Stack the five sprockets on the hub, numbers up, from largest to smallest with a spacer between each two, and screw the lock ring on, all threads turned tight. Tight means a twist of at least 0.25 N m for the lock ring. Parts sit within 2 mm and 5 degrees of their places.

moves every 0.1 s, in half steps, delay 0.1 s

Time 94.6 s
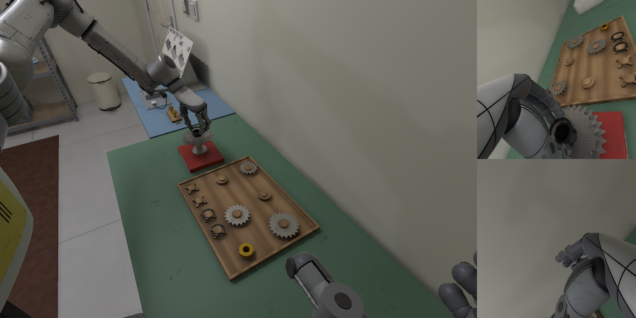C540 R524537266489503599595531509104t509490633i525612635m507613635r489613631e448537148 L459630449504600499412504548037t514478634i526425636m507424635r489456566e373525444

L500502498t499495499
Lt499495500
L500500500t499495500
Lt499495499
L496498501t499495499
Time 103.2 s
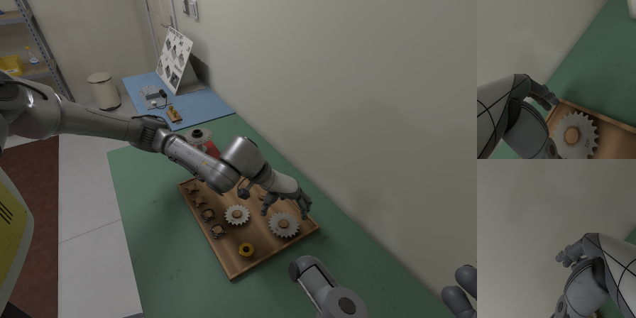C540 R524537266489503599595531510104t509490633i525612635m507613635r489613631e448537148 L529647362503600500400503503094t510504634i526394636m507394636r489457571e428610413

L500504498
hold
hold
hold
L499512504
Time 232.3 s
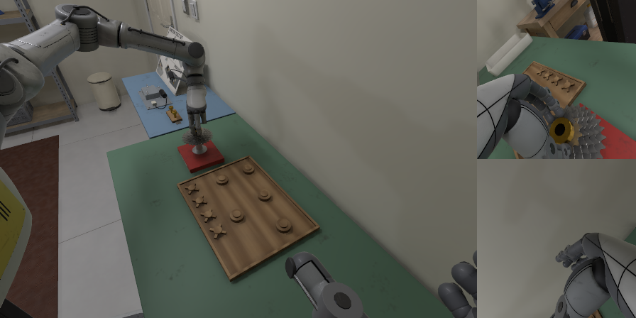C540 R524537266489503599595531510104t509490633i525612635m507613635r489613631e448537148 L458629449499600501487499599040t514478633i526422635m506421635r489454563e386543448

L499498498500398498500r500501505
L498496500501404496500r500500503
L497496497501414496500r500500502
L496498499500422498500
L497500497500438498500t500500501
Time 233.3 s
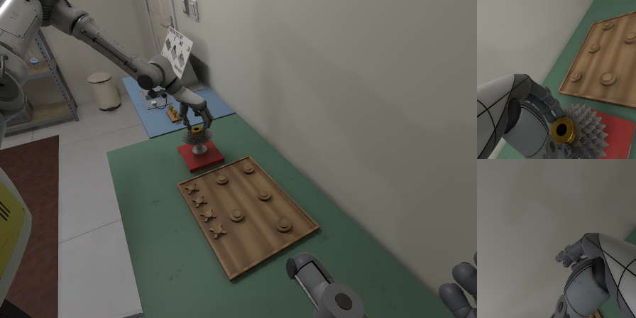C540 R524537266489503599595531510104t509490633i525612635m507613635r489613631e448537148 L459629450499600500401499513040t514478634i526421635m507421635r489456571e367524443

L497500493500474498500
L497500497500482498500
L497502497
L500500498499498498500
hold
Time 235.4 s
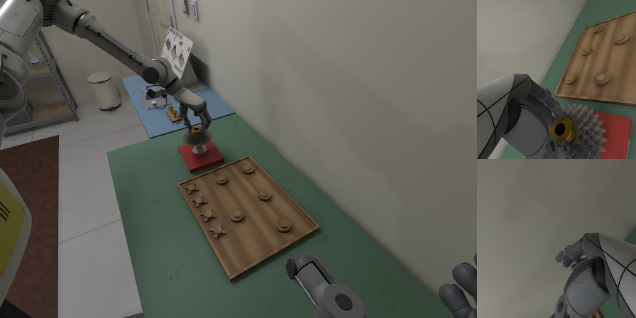C540 R524537266489503599595531509104t509490633i525612635m507613635r489613631e448537148 L458630449500600500404500527030t515473634i525425635m506427635r489456567e368524443

L497498497500562502500t502471490r500499497
L497498495498560500500t502472491r500499497
L497498495498536500500t502471490r500499497
Lt501471491i498517495
Lt501472491r500499498
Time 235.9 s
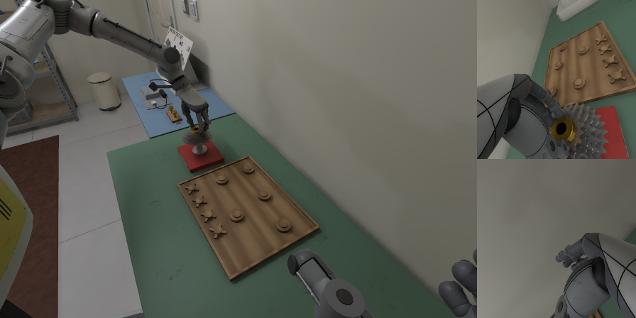C540 R524537267489503599595531509104t509490633i525612635m507613635r489613631e448537148 L459630450501600500421501561029t515473634i525426635m505429635r489455562e372530445

Lt501472491
Lt501471490r500499499
L494498492500516500500t501471490
L494498492502544500500t500471491
L494498492501564502500t500472491
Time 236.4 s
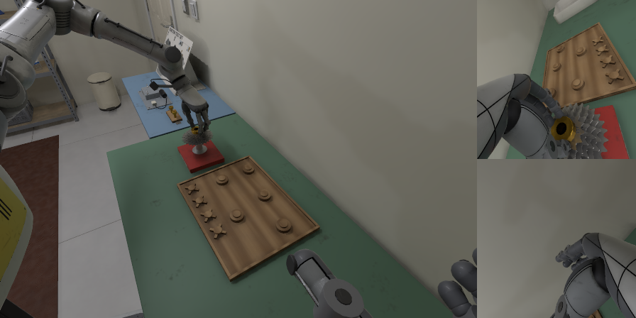C540 R524537266489503599595531509104t509490633i525612635m507613635r489613631e448537148 L459630450501600500424501565029t515473634i525426635m505430635r489454560e373530446

L494498492500574502500t500472491m501511495
L491498494500560502500t500472491
L491498494500532502500t500472491i499518495
Lt499472491m501510496
Lt499471490
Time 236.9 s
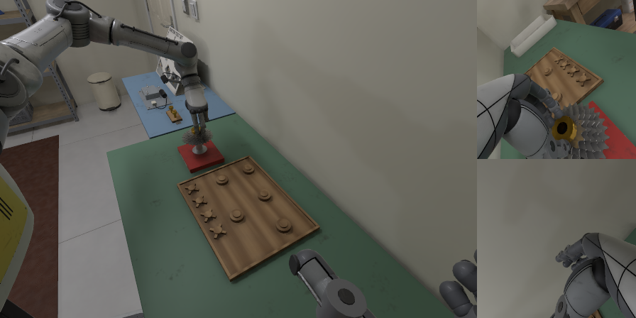C540 R524537267489503599595531509104t509490633i525612635m507613635r489613631e448537148 L460630450501600500462501592028t515473634i525425635m505430634r489454560e380540448

Lt499471490
Lt499471490
L489498495501498502500t499485496i499509498m500505498
L487496495501496502500t500500501i500501500m500501500
L487496495501494502500t500501500i500499500m500499500
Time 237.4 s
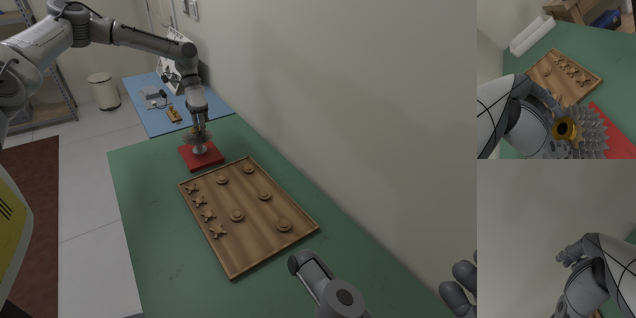C540 R524537266489503599595531509104t509490633i525612635m507613635r489613631e448537148 L460630449500600500462501593029t515474634i526426635m506430634r489454560e380540448

L489496495502492500500
L494498499502470500500t500499499i500498500m500500499
L498500501500434500500t500499499
L498500501500410500500t500502499i500495500m500497499r500500501
L496500501502404500500t500502500i500496500m501495500r500502505
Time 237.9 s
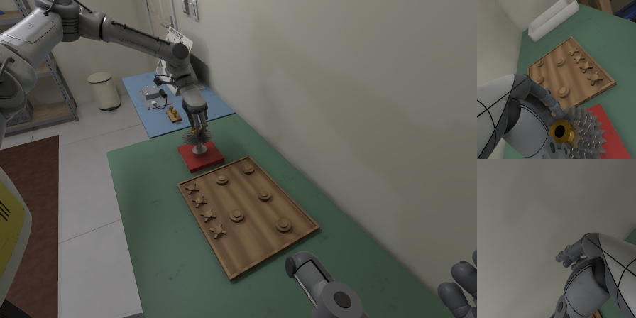C540 R524537266489503599595531510104t509490633i525612635m507613635r489613631e448537148 L458629449499600500435500576036t514477634i526424635m506426635r489454560e376535447

L498498501502418499500t500502500i500498500m501494500r500501506
L500498498501450496500t500500501r500501506
Lm500499500r500501506
hold
Lr500501503
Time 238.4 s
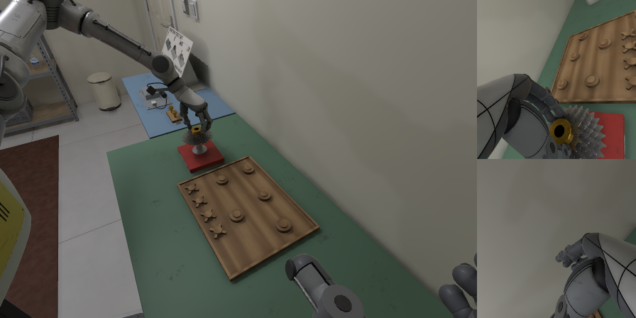C540 R524537266489503599595531510104t509490633i525612635m507613635r489613631e448537148 L459629449500600500408500539041t514478634i526421635m506420635r489456569e369526444

hold
Lr500500501
hold
Lt500499500i500501500
L498498500500502500500t501495500i500504500m500503500
L498498500500506500500t501494500i500505500m500504500
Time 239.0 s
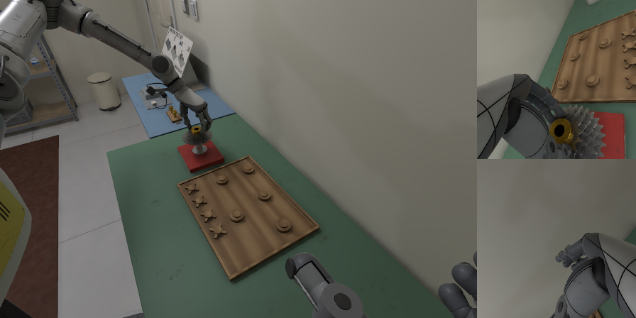C540 R524537266489503599595531509104t509490633i525612635m507613635r489613631e448537148 L458629449500600500408500539041t514478634i526421635m506420635r489456571e369526444

L499498498500508500500i500505500m500504500
L499498498500508500500t500500499i500505500m500504501
L499498498500508500500i499501500m500504501
L498498500500508500500t501489498i499504499m500503499r500500499
L498498500500508500500t502476495i498509498m500507497r500500497
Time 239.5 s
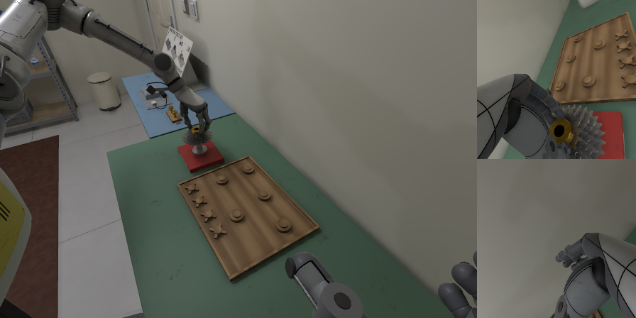C540 R524537266489503599595531509104t509490633i525612635m507613635r489613631e448537148 L458629449500600500410500544034t514477634i526427636m506425636r489456571e370527444

L498498500500510500500t504466490i498514496m500512495
L498498500500530500500t503467489i498515495m500513494r500500497
L500498500500558500500t503467489i498517495m500514494r500500497e530532511
L500498498500576500500t503468489m500515494r500500497
L499498496500580502500t503469489i498519494m500513495r500500497
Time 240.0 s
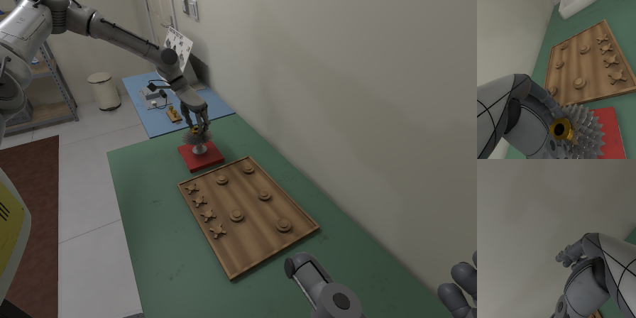C540 R523537266489503599595531509104t509490633i525612635m507613635r489613631e448537148 L458630449500600501423500563030t515472634i525425636m506426635r489456567e372530446

L495498495500560502500t503468489m500511496r500499497
Lt503468489r500499497
L493498494500510502500t503469489m501509496r500499497
Lt502469489
Lt502469489r500499498
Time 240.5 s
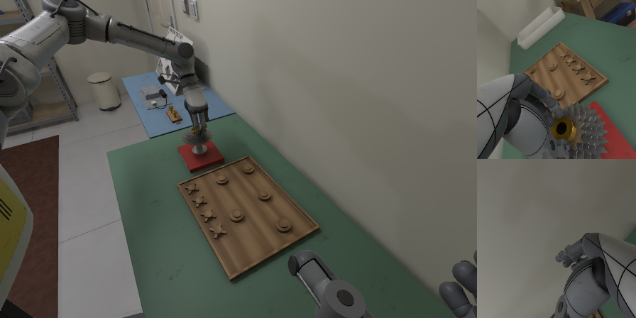C540 R524537266489503599595531509104t509490633i525612635m507613635r489613631e448537148 L459630450500600500454500589029t515472634i525425636m506429634r489455562e379537447

Lt502469489
L491498494500522500500t502469489r500498499
L491498494500550500500t502469489
L491498494500568502500t502469489i498520494
L491498494501574502500t502469489e553536502
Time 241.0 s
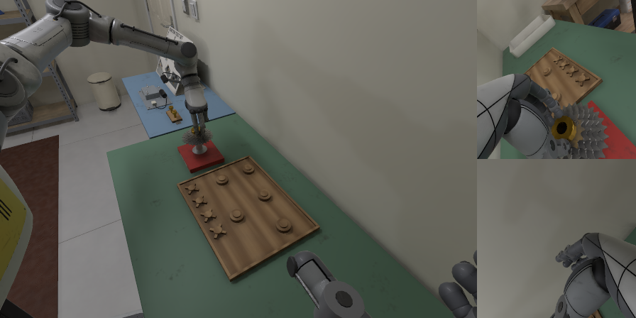C540 R524537266489503599595531509104t509490633i525612635m507613635r489613631e448537148 L459630449501600500468500595029t515472634i525425636m506429634r489453560e382540448

L491498496501554502500t501469489m500509497
L493498496501526502500t501469489
Lt501469489
L492498498500504502500t501469489
Lt501469489
